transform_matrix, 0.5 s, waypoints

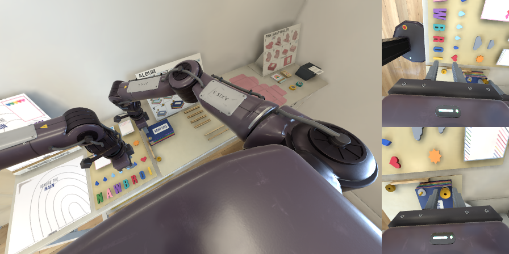R 572 -3 76, 0 0 -100, 100 -1 0, 34. L 390 107 150, 0 0 -100, 100 -2 0, 34. Base. Head -31 58. Camera 116 -34 699, 45 -27 -85, -51 -86 0
right matrix: 0.011 1.000 -0.002 0.572 1.000 -0.011 0.000 -0.003 0.000 -0.002 -1.000 0.076; gripper: 0.034
left matrix: 0.015 1.000 -0.004 0.390 1.000 -0.015 0.001 0.107 0.000 -0.004 -1.000 0.150; gripper: 0.034
base: 0.000 0.000 0.000
head: -0.537 1.012

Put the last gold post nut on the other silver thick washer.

right matrix: 0.011 1.000 -0.001 0.555 1.000 -0.011 0.000 -0.103 0.000 -0.001 -1.000 0.127
left matrix: 0.241 0.971 0.001 0.389 0.971 -0.241 0.002 0.013 0.002 0.001 -1.000 0.105
